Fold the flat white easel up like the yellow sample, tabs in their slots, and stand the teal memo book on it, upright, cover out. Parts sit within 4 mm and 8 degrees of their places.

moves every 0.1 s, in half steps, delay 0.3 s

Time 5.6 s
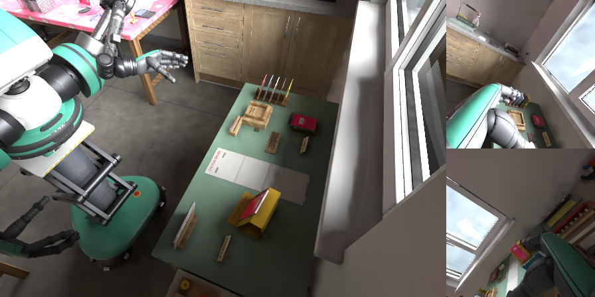C552 R400635310568504573573513432096t515488623i521606624m504606625r487607622l472604602e287683316 L462616431591533476474502403096t515512623i521394624m504394625r487393622l472396602e405586499

hold
R498492501 L498492501e485478497
R496476502e498478501 L496476502e463440490
R496458502499500498500e496460500 L495456503499500498500e448410482
R496448500e495448498 L495448503e447404481
R498450501e495446496 L498450501e455412479
R502458499e494450497 L502458499e463422477
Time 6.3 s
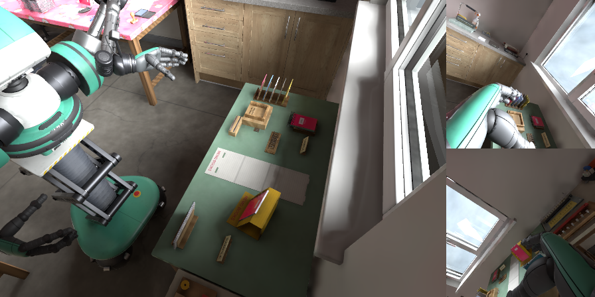C552 R400629311568503573573513432096t515488623i521606624m504606625r487607622l472604602e287679315 L461611431591533476474502403096t515512623i521394624m504394625r487393622l472396602e398575497

R505472497e492456502 L504472500e474430476
R504488498501500502500e491470505 L504488500e483450477
R502500499 L502498499501500502500e491476487
hold
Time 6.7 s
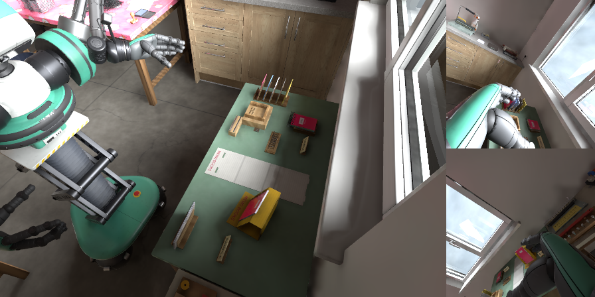C552 R400620310568503574573513433096t515488623i521606624m504606625r487607622l472604602e285668315 L461602432592532476474502403096t515512623i521394624m504394625r487393622l472396602e390558492

hold
hold
hold
B502503498
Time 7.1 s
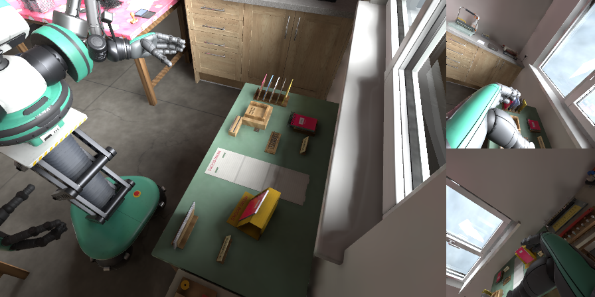C552 R400620310568504574573514433096t515488623i521606624m504606625r487607622l472604602e285666315 L462602431591533476474502403096t515512623i521394624m504394625r487393622l472396602e389555490

L500498500 B506510494
B512520488
B519529482
B525537478
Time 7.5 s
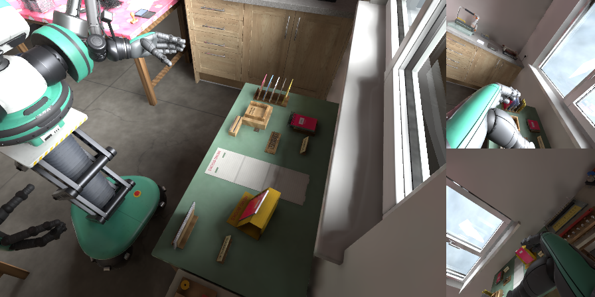C552 R400620310568503573572513432096t515488623i521606624m504606625r487607622l472604602e286666317 L462601431591533476473502404096t515512623i521394624m504394625r487393622l472396602e391555491

B529543474
B532548470
B534552468
B536554467
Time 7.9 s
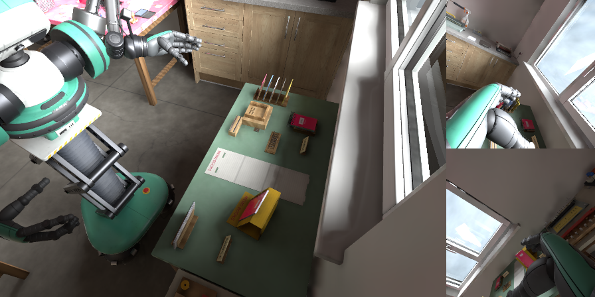C552 R410620315573504569568513428096t515488623i521606624m504606625r487607622l472604602e295666328 L480601432589533470467502406096t515512623i521394624m504394625r487393622l472396602e412555496

B537555466
B536554466
B534551468
B531547471
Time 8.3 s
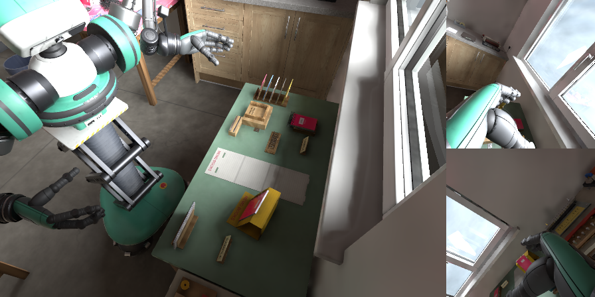C552 R424620321579504561560513421096t515488623i521606624m504606625r487607622l472604602e311666346 L506601430586533461458502409096t515512623i521394624m504394625r487393622l472396602e444555500

B527541474
B522535479
B517527484
B512518489
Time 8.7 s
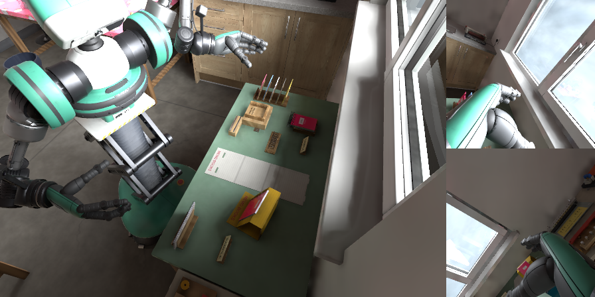C552 R438620325584504553553513416096t515488623i521606624m504606625r487607622l472604602e327666359 L529602426582533453450502414096t515512623i521394624m504394625r487393622l472396602e473555501

B506508494
hold
hold
hold
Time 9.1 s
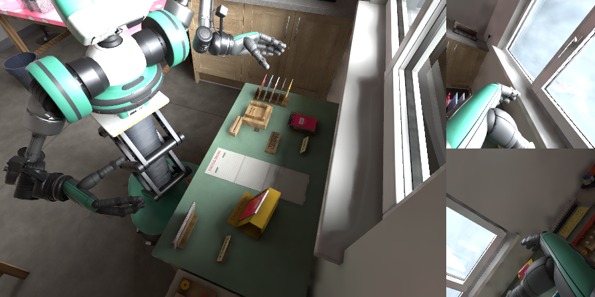C552 R444620326586504550549513414096t515488623i521606624m504606625r487607622l472604602e334666364 L538602423580534450447502415096t515512623i521394624m504394625r487393622l472396602e485555501

hold
hold
hold
hold
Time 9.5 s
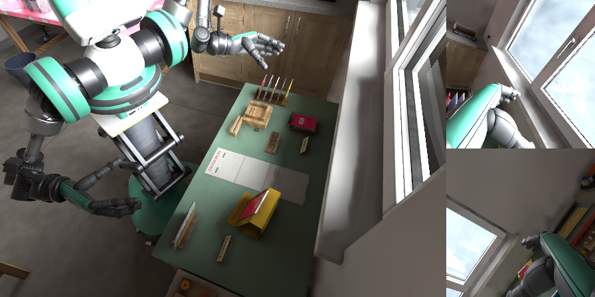C552 R442620326586504550550513414096t515488623i521606624m504606625r487607622l472604602e333666364 L537601423580533450447502415096t515512623i521394624m504394625r487393622l472396602e485555501

hold
hold
hold
Rt509505502i500504498m500501500
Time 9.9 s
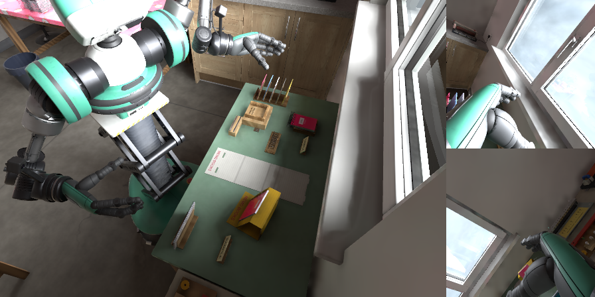C552 R442620326586504550550513414096t515488623i521606624m504606625r487607622l472604602e334666364 L537601423580533450447502415096t515512623i521394624m504394625r487393622l472396602e485555501

Rt540530500i501512494m500511498r500505499l500501499
Rt559560485i504528483m500526493r498515494l497504497
Rt549584465i505536474m500535486r497524488l493512491
Rt507588452i505529476m500531483r496526484l489518485
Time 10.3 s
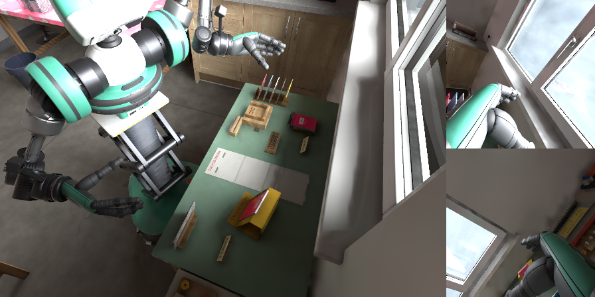C552 R442620326586504550550513414096t528495625i521607624m504609625r487608621l472604602e334666364 L537601423580533450447502415096t515512623i521394624m504394625r487393622l472396602e485555501

Rt483562464i503514486l491516485
Rt483529482i501504495m501510491l494510488
Rt490507497i498496504m500502498l498503496
Rt496492507i492473520m500471517r500486509l499500500
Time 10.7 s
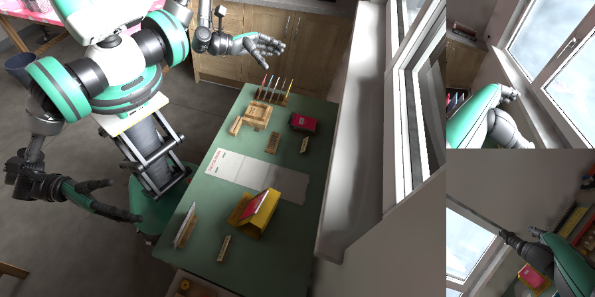C552 R442620326586504550550513414036t569593581i526641600m504647608r484636606l463619590e334666364 L537601423580533450447502415096t515512623i521394624m504394625r487393622l472396602e485555501

Rt490478512i490441527m499424516r502443515l503471516
Rt481464510i494421518m501401480r506409488l511432507
Rt469456499i498435505m503426451r506421456l516422477
Rt472464495r506458452l512448458
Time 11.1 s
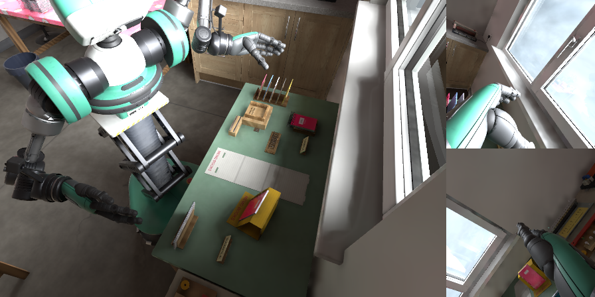C552 R442620326586504550550513414008t556593584i519614620m504618624r484619616l461616593e334666364 L537601423580533450447502415096t515512623i521394624m504394625r487393622l472396602e485555501

Rt482479494l507484467
Rt491490498i500496499m500499495l503498488
Rt495498497r500500494l501500495
Rt497499498 Lt509495502i500496498m500499500
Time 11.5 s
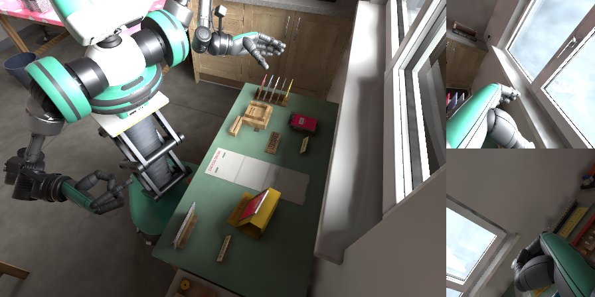C552 R442620326586504550549513414000t527547585i517550625m506544576r490540572l477539565e334666364 L537601423580533450447502415096t515512623i521394624m504394625r487393622l472396602e485555501

Lt540471500i501488494m500489498r500496499l500499500
Rt499499498l500500499 Lt559440485i504472483m500473493r498485494l497496497
Lt549415465i505464474m500465486r497476489l493489491
Lt507412452i505471476m500470483r496473484l490483485
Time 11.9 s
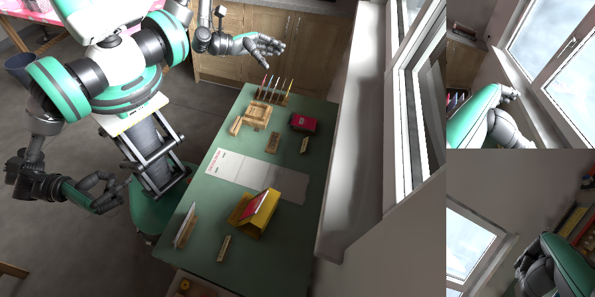C552 R442620326586504550549513414000t521545582i517548625m506544575r490540566l478539560e334666364 L537601423580533450447502415096t528506625i521393624m504391625r487392621l472396602e485555501

Rt500500499 Lt483438464i503486486r497482487l491486487
Lt484471482i501497496m500491492r498490491l494490489
Lt490491495i500503502m501497498l497496495
Lt497499500i498520511m501512508r500504503l499498497
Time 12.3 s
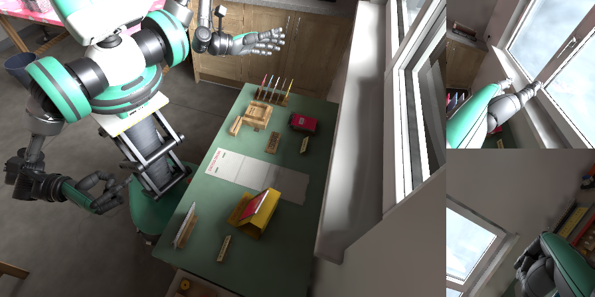C552 R442620326586504550550513414000t521544581i517548625m506544575r490540566l478539560e334666364 L537601423580533450447502415036t569407581i526359600m504354609r484363606l464383593e485555501

Lt501502502i497543510m501538514r502524512l501511506
Lt503504503i497549502m500556507r503547510l504530509
Lt505505503i499536493m500547496r503550500l506541504
Lm500527493r502537491l505537494
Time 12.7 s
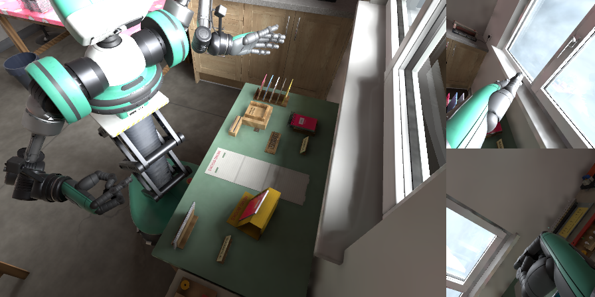C552 R442620326586504550550513414000t521544580i517548625m506544575r490540566l478539560e334666364 L537601423580533450447502415010t560399576i525382614m505366616r483368608l462383592e485555501

Lt502502501i500506497m500509497
Li500503497m500504498
Li500502498l501502498
Ll501501499e516512505
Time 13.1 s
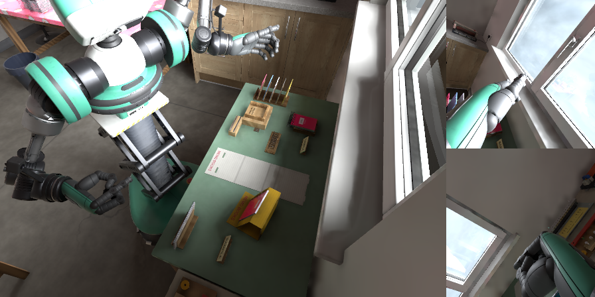C552 R442620326586504550550513414000t521544580i517548625m506544575r490540566l478539560e334666364 L537601423580533450447502415000t564404579i523417607m505413613r487420606l468429593e485555501

Lm500501500e537528510
Le547538511
L502502499e546542510
Le536536508
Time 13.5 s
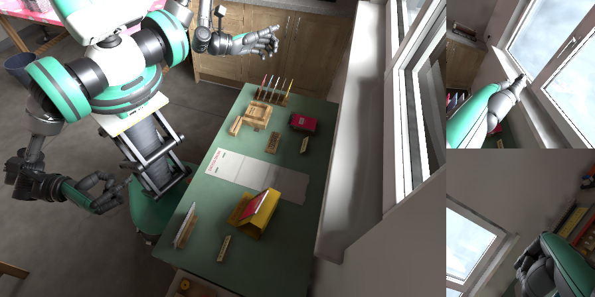C552 R442620326586504550550513414000t521544580i517548625m506544575r490540566l478539560e334666364 L537601423580533450447502415000t565404579i523419605m505416611r487422606l469431591e489557502

Re481484494
Re469468492
R499500503504500498500e470470495 L498502501497500504500i499506496m500506495r500506495l500505496
R507506510519498492500e489494506 L500518500490502519500m500507495e504512516
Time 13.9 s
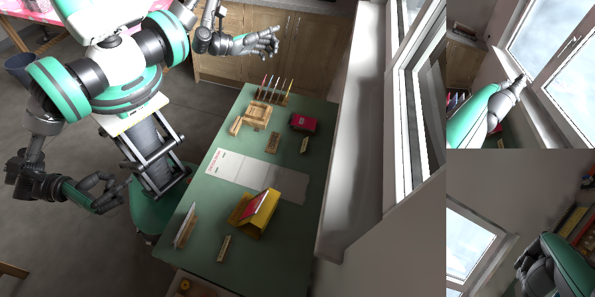C552 R443620326586504550549513414000t521544580i517548625m506544575r490540566l478539560e332665364 L537602423580533450447502415000t565404579i523419605m505416611r487422606l469431591e496564504

R516510517535494484500e507518517 L503534496477504534500t498499500i500506496m500506496r500506496
R522512520545492478500 L503544494468506546500t496498500i500504498m500505498r500504498l501503498
R524512524554492478500 L502548490464508551500t500500501i500502500m500502501r500502501l501502500
R522512525559492478500 L497546486459508551500t501501500i500501501
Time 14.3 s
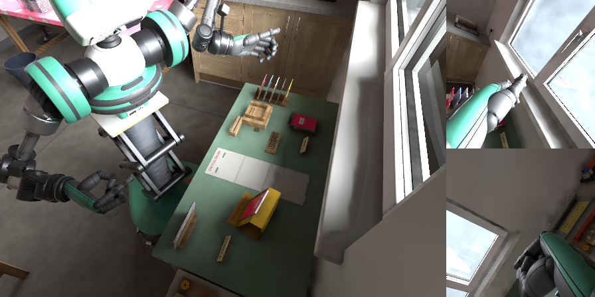C552 R444621328585491552552522418000t521544580i517548625m506544575r490540566l478539560e329663365 L537606422575539446446488416000t564404579i523425601m505423606r487428601l469436587e497567507

R522512525559490478500 L493542483456508550500l500500501
R521512523559490478500 L492536480455508551500
R520510521560490480500 L490532476452508550500
R520510521560490482500 L490526476450506547500
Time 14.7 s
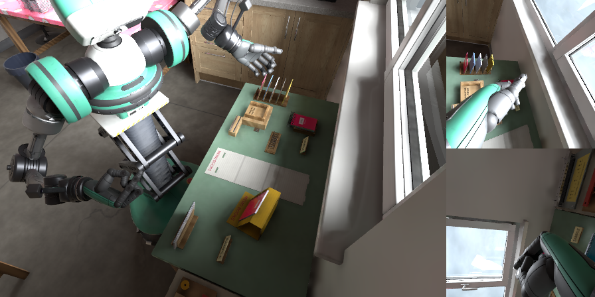C552 R449622333578456546563543435000t521544580i517548625m506544575r490540566l478539560e333670371 L536616419554545429455445430000t564404580i523427601m505424607r487430602l470438587e502582517

R522510520559490483500 L490522476451506544500
R521512518559490483500 L489518474448504543500
R519512519560490484500 L490514473448502543500
R519514519560488484500 L493508474447502541500
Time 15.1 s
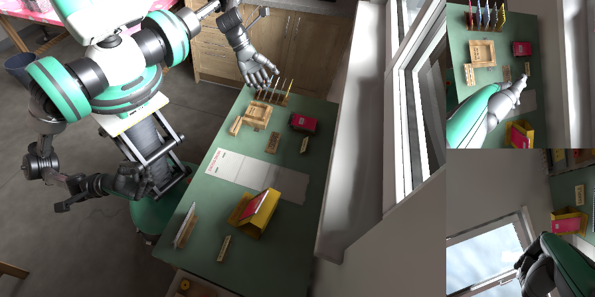C552 R453624336566429524574556463000t521544580i517548625m506544575r490540566l478539560e337675378 L533621413536532412479411459000t564405580i523427601m505424607r487430602l469438588e504601525

R519514519560488484500 L494504476446500540500
R521516518561490486500 L498502479446498540500e478580514
R522516520561490486500 L502498478445496541500e476572510
R520518521561488486500 L504498482445494541500e474570507
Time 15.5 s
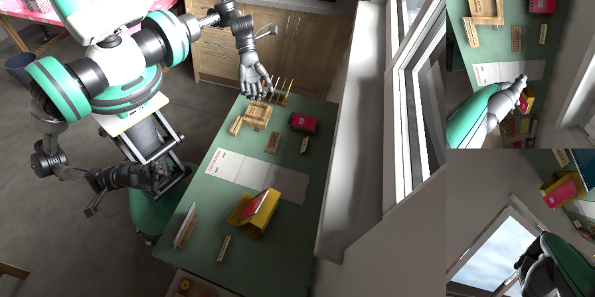C552 R457626339556417493583556496000t521544580i517548625m506544575r490540566l478539560e340678384 L532622408530505405510401498000t564405580i523427601m505424607r487430602l469438588e502620529

R520520521561488488500 L507500483446492540500
R521520523561488488500 L509498484445490538500
R522522525561488488500 L513498486446488540500
R523526526561488491500 L517500489449486540500
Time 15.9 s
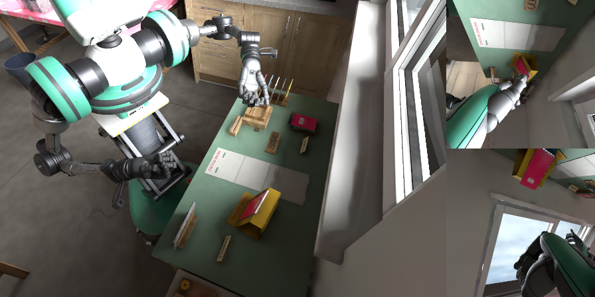C552 R462630343549423459587542526000t521544580i517548625m506544575r490540566l478539560e341679384 L533621404537476410538416538000t564405580i523427601m505424607r487430602l469438588e496635531

R524528528561488491500 L519504492449484540500
R524530528561490491500 L521508493449482540500
R523532531562490492500 L524514494452482541500
R522534534562490492500 L527520495454480545500
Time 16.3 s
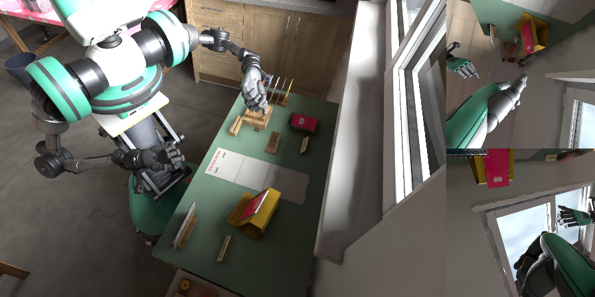C552 R467637347548445432587517547000t521544580i517548625m506544575r490540566l478539560e343680385 L538621402557458429552452570000t564405580i523427601m505424607r487430602l469438588e491649528

R523536535562490492500 L527524495456478546500
R525538539562490494500 L525532496459478547500
R524542542562490494500 L527540495461476550500
R522544542562490494500 L526546493464476551500
